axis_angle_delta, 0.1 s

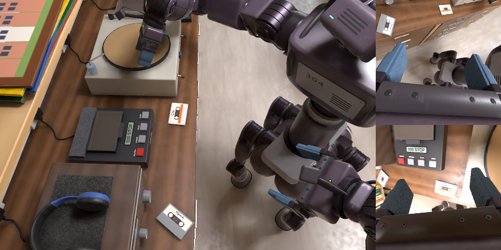R 484 -488 255, 51 -3 -86, -50 -82 -28, 94. L 553 89 380, -5 -81 -58, -94 -17 31, 94. Camera 853 118 892, -38 -41 -83, -73 68 0

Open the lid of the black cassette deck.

right position: 2.7 1.1 -2.4; rotation: 0.41 0.78 -0.48 3.0
left position: 0.0 0.0 0.0; rotation: -0.59 0.70 -0.41 0.1
